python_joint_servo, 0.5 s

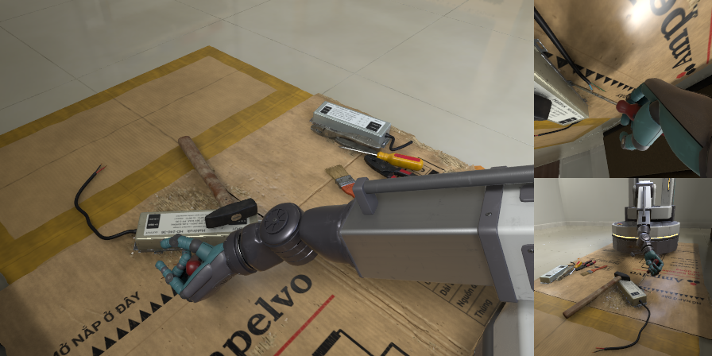R joints -16 60 126 71 -20 145, 725 244 90, 97 22 -12, -23 59 -78, 0, tips -4 21 119, 19 31 91, 6 27 80, -8 26 70, -23 48 105. Torso joints 10. Camera 325 434 655, 51 -53 -68, -72 -69 0
arm.servo_j([-0.284, 1.051, 0.126, 1.234, -0.351, 2.534])
arm.gripper.move(0.000)
arm.move_thumb(-0.004, 0.021, 0.119)
arm.move_index(0.019, 0.031, 0.091)
arm.move_middle(0.006, 0.027, 0.080)
arm.move_ring(-0.008, 0.026, 0.070)
arm.move_little(-0.023, 0.048, 0.105)
torso.move(0.010)

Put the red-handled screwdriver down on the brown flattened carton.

arm.servo_j([-0.252, 1.067, 0.130, 1.232, -0.430, 2.592])
arm.move_thumb(-0.006, 0.022, 0.118)
arm.move_index(0.019, 0.030, 0.090)
arm.move_middle(0.006, 0.027, 0.073)
arm.move_ring(-0.008, 0.027, 0.065)
